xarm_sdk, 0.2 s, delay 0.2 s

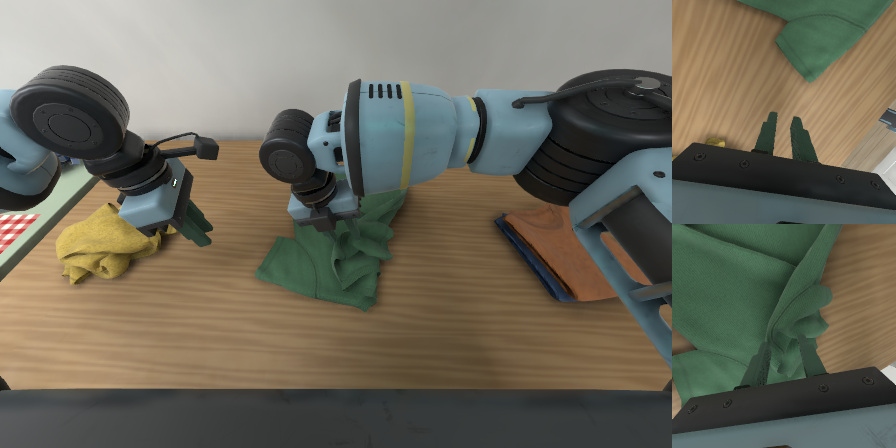R 470 -15 863, 0 -34 -94, -9 -94 34, 38. L 440 231 910, 0 -13 -99, -96 -26 3, 20. Base. Head 0 52. Camera 213 0 1225, 62 0 -79, 0 -100 0
right.set_servo_cartesian([469.7, -14.8, 863.5, 160.0, -1.7, -4.6])
right.set_gripper_position(294)
left.set_servo_cartesian([440.1, 230.9, 910.2, 178.2, -7.1, -74.6])
left.set_gripper_position(156)
base.move(0.0, 0.0, 0.0)
head.move(0.1, 51.9)

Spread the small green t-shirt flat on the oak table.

right.set_servo_cartesian([469.5, -33.7, 896.2, 165.4, 2.8, 9.6])
right.set_gripper_position(295)
left.set_servo_cartesian([439.4, 214.6, 902.7, 178.0, -5.5, -73.7])
left.set_gripper_position(179)
head.move(0.2, 51.9)
